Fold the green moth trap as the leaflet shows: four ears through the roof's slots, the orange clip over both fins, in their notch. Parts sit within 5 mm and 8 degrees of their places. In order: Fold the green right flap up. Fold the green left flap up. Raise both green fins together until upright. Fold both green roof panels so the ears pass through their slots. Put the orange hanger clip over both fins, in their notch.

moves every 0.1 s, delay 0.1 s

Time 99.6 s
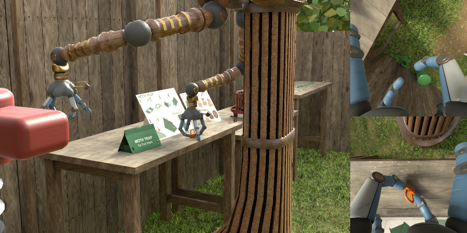C510 R523650934500600500403500478027t500477662i641500662m500524663r357500660e608551987 L370591764501600501578500438046t500533663i646500657m500467663r354500657e462498722

L473497482
L485498490
L496498498
hold
hold
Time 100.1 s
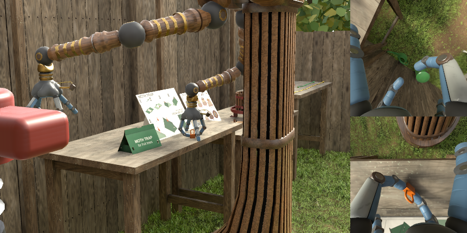C510 R523650934500600500403500478027t500477662i641500662m500524663r357500660e609551987 L360590757500600501578500438046t500533663i646500657m500467663r354500657e458498727

hold
hold
R501500501
L502498502
hold
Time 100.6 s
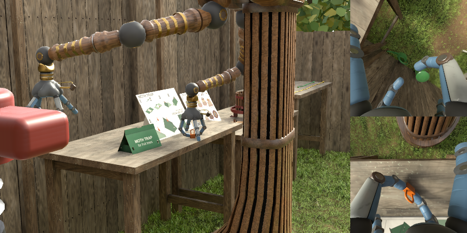C510 R523650935500600500403500478027t500477662i641500662m500524663r357500660e609551987 L360590757500600500578500438046t500533663i646500657m500467663r354500657e458498727

hold
hold
R501500501t500500501
Rt500500501m500499500
Rt500499500m500501500
Rt500499499m500502500
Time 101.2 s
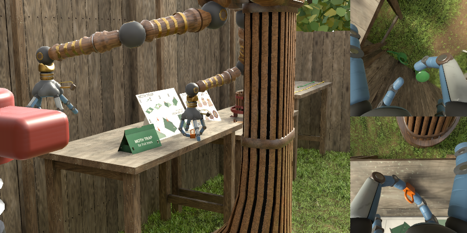C510 R523650935500600500403500478029t500475663i641500662m500524663r357500660e609551987 L360590758500600500578500438046t500533663i646500657m500467663r354500657e458498727

Rt500498499m500503500
Rt500497500m500503500
Rt500494500i502500498m500506500r499500499
Ri504500497r498500498
Rt500496500i504500497m500504500
Ri503500498r497500497
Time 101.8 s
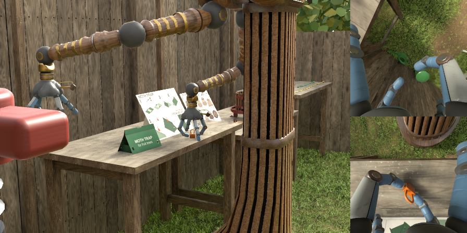C510 R523650935500600500403500478043t500468663i646500658m500531663r357500661e609551987 L360590758500600500578500438046t500533663i646500657m500467663r354500657e458498727

Rr496500496
R501500499i501500499
R501501499r495500496
R501501499
R501501499500501501500r497500497
R501501499500509500500
R501500500500519500500
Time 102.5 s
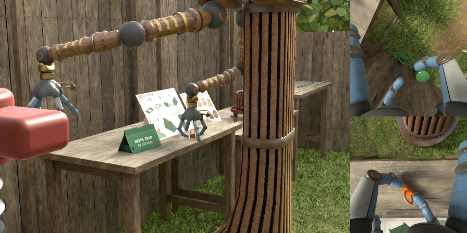C510 R523650934500600500402500480043t500468663i646500657m500532663r354500657e609552986 L360590758500600500578500438046t500533663i646500657m500467663r354500657e458498727

R501499500500528500500
R502500500500535500500
R501500501500539500500e520528465
R501500501500541500500
R501500500501542500500
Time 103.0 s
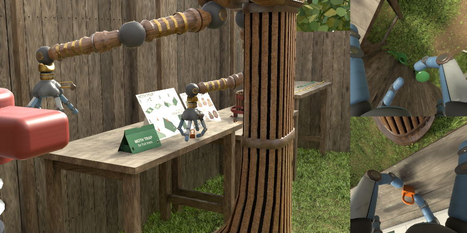C510 R523650934500600499409500540043t500468663i646500657m500532663r354500657e620565970 L360590758500600500578500438046t500533663i646500657m500467663r354500657e458498727

R501500500501541500500e509518471
R501499500500539500500e500504494
R501500501500537500500e494493512
R501500501500531500500e494494510
R501500500500524500500e496496507
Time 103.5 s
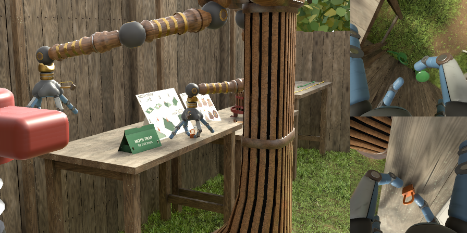C510 R523651934500600500460500592043t500468663i646500657m500532663r353500657e622568966 L360590758500600500579500438046t500533663i646500657m500467663r354500657e458498727

R502499500500514500500
Re498499503
hold
hold
Rt500503500m500498500
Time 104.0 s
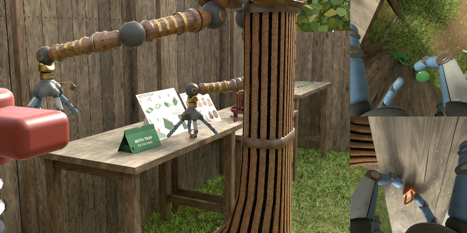C510 R523650934500600500477500597043t500468663i646500657m500532663r354500657e621567967 L360590758500600500578500438046t500533663i646500657m500467663r354500657e458498727

Rt500505500m500495500
Rt500505500
R502499500t500505500m500495500
Rt500505500m500495500
Rt500505500m500495500
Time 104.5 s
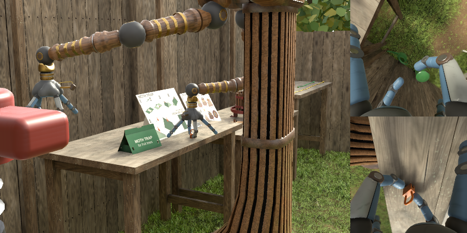C510 R523650934500600500477500597031t500475663i646500657m500526663r353500657e621567968 L360590758500600500578500438046t500533663i646500657m500467663r354500657e458498727

Rt500505500m500495500
Rt500505500m500495500
R501500500t500505500m500495500
Rt500505500m500495500
Rt500505500m500495500
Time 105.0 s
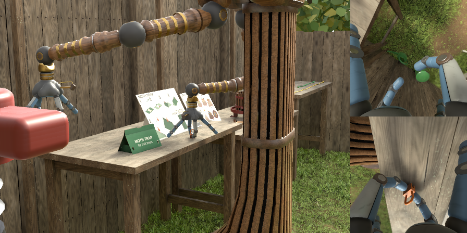C510 R523650934500600500477500597015t500483663i646500657m500519663r353500657e621567967 L360590758500600500578500438046t500533663i646500657m500467663r354500657e458498727

Rt500505500m500494500
Rt500500499i499500501m500498498r502500502
Ri497500503r504500503
Ri496500504r505500504
Ri496500504m500499499
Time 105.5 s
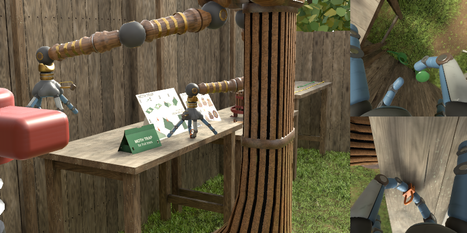C510 R523650934500600500477500597012t500484663i644500659m500516663r357500660e621567967 L360590758500600500578500438046t500533663i646500657m500467663r354500657e458498727

Ri499500501r502500502
hold
R501497501
R501493501
R501487500
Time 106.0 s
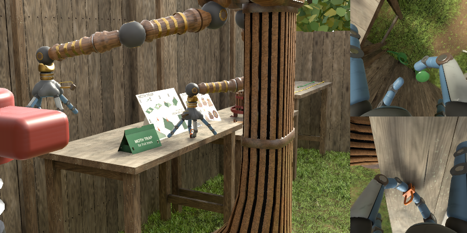C510 R523649934500600500477500597012t500484663i643500660m500516663r359500662e621566968 L360590758500600500578500438046t500533663i646500657m500467663r354500657e458498727

R501479500
R496473495
R487469488
R477467480
R471468475501499500500
